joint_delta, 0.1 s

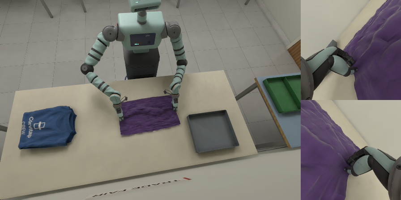R joints 49 52 -60 90 39 -55 78, 582 -231 14, 14 1 -99, 99 6 14, 12, tips 13 28 104, 18 53 105, 4 53 105. L joints 26 25 -21 96 28 -78 58, 557 207 15, 14 1 -99, -99 -5 -14, 12, tips 12 -27 104, 18 -52 105, 3 -52 105. Torso joints 266. Base. Camera 955 -130 1202, -39 12 -92, 15 99 6

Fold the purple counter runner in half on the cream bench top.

R502495499491500503496513t500489501i500503500m500503500 L505499499492500504498512t500509501i500497500m500497500 B500500500
